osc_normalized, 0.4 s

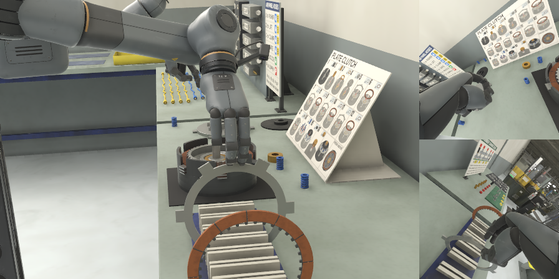R 356 -593 211, -1 1 -100, -22 -98 0, 20, tips 17 29 123, 25 66 125, 6 66 124, -13 41 67. L 423 43 204, 0 0 -100, -97 -23 0, 0, tips 35 -78 95, 30 -110 121, 6 -40 65, -13 -38 59. Base. Camera 66 -1381 493, 29 91 -29, 95 -31 -4

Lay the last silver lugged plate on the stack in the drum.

[-0.003, -0.001, -0.115, 0.000, 0.000, 0.000, 0.58, 0.000, 0.000, 0.000, 0.000, 0.000, 0.000, 0.000, 0.000, 0.000, 0.000, 0.000, 0.000, 0.000, 0.000, 0.000, 0.000, 0.000, 0.000, 1.00, 0.000, 0.000, 0.000, 0.000, 0.000, 0.000, 0.000, 0.000, 0.000, 0.000, 0.000, 0.000, 0.000, 0.000, 0.000]
